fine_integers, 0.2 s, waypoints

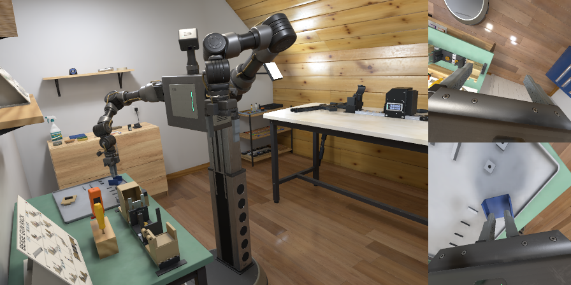R 366 -476 913, 0 0 -100, -76 -65 0, 20. L 352 513 1282, 0 0 -100, 0 100 0, 110. Base. Camera 995 1217 1527, -62 -73 -27, -74 67 -9
36567,-47620,91348,-28522,13117,53,1979,35247,51277,128195,1,31414,-2,11000,0,0,0

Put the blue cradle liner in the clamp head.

36621,-47409,87853,-28556,13048,54,1978,35345,51348,128145,6,31416,-3,11000,0,-1,-3
